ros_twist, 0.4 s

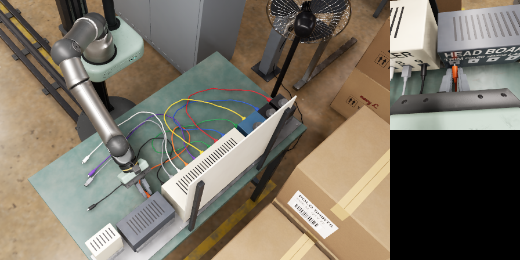R 736 -284 959, 68 0 -74, 0 -100 0, 12. Camera 1180 -584 2336, -33 39 -86, 68 73 7

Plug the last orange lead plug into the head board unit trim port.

twist: {linear: {x: 0.040, y: -0.001, z: 0.000}, angular: {x: 0.00, y: 0.00, z: 0.01}}
gripper: {position: 0.000}
